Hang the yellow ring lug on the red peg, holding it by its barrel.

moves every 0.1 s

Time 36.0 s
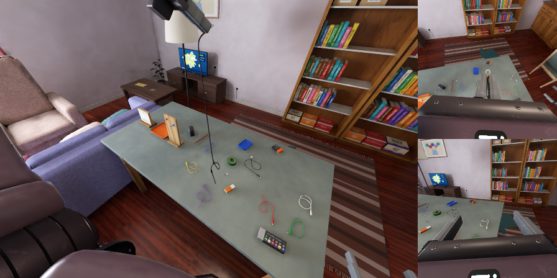C542 R608623266533516593594494468110e524602158 L499510355564560547559500419004e404517300 E524542

B501504499
B501506499
B501507500
B501507499
B501507499
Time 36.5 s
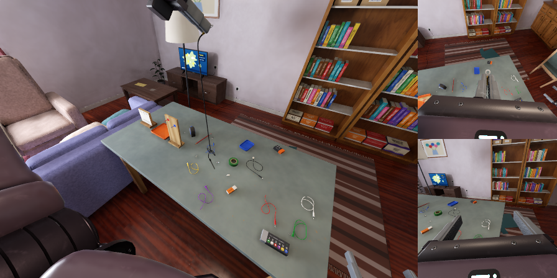C542 R608623266533516593594494468110e525602157 L499510355565560547559500419004e405517300 E524542

B501508499
B501509499
B502509499
B502510499
B502510499
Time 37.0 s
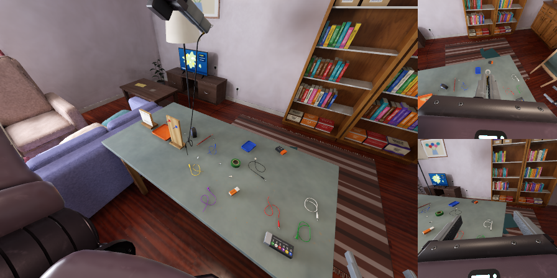C542 R608623266533516593594494468110e525602158 L499510355565560547559500419004e405517300 E524542

B502510498
B502510499
B501511499
B501511499
B502510498
